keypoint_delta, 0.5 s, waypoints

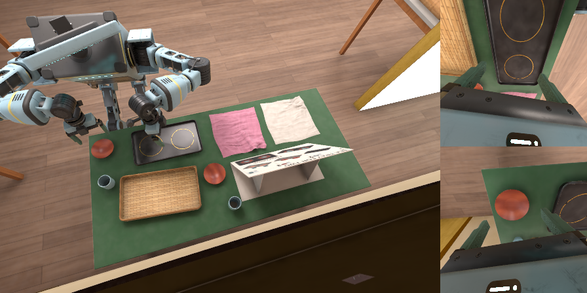R -534 885 427, 5 99 -11, 90 0 43, 110. L -221 857 442, 15 99 1, -4 0 100, 110. Base. Camera 999, 4 91 40, 100 -4 0

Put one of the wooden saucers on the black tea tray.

R484570507513500484502499505 L500500500
